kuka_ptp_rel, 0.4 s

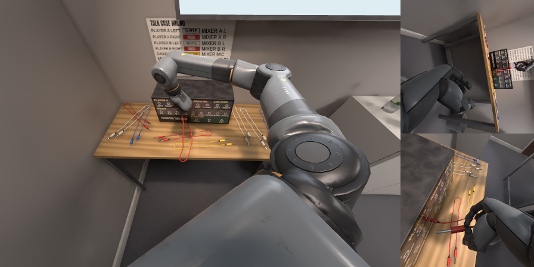R joints 66 58 -61 82 -105 100 -1, 590 -227 1038, 44 15 -89, -67 -60 -43, 0, tips 15 36 108, 24 51 110, 6 44 67, -13 42 59. L joints -53 24 -25 74 -29 67 129, 85 145 786, 21 -96 19, -87 -9 49, 24, tips 16 -27 124, 25 -67 125, 6 -67 125, -14 -67 121. Torso joints 741. Base. Head -32 52. Camera 113 -41 1489, 52 -33 -79, -54 -84 0

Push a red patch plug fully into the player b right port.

R: PTP_REL {A1 -12.52, A2 5.37, A3 5.21, A4 3.53, A5 4.64, A6 -17.22, A7 7.89}
R: SET_middle({middle_x 0.0, middle_y -0.1, middle_z 1.4})
R: SET_ring({ring_x 0.2, ring_y -1.0, ring_z 0.4})
L: GRIP(23.9)
